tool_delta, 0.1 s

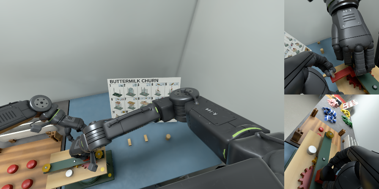R -226 567 140, 2 100 -1, -100 2 5, 20, tips 11 25 104, 20 60 105, 5 56 104, -8 33 51, -17 33 47. L -263 564 201, 11 88 -45, -97 0 -24, 40, tips 12 -13 104, 20 -65 106, 5 -66 105, -8 -33 55, -18 -33 50. Base. Camera 808, 0 79 62, 100 0 0

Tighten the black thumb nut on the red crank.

R500503497497500537485t504515496i499491499m501494498r500500498l500500498 L500501501500500500501t500500500m500500500l500500500 B500500500
